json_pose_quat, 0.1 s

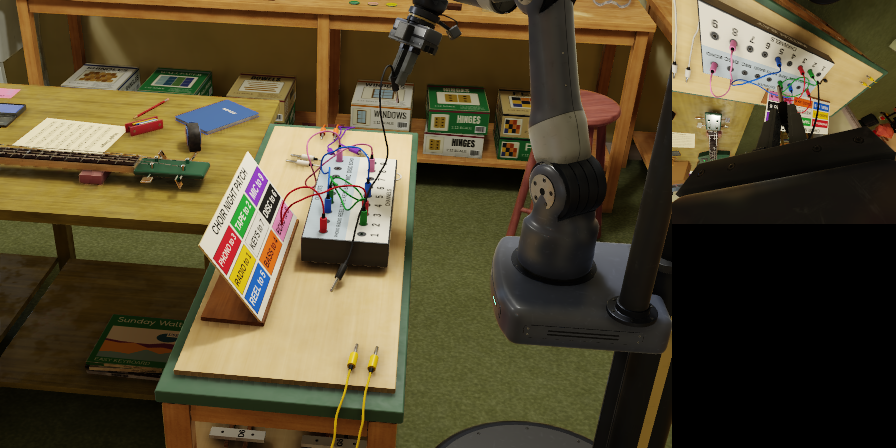R 390 -317 340, 33 33 -89, -65 76 4, 13. Base. Camera 378 1486 998, 7 -87 -49, -100 -9 2
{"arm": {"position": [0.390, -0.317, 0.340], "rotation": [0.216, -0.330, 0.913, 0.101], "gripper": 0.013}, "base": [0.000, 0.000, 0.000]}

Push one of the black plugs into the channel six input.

{"arm": {"position": [0.404, -0.321, 0.289], "rotation": [0.289, -0.269, 0.914, 0.090], "gripper": 0.000}}
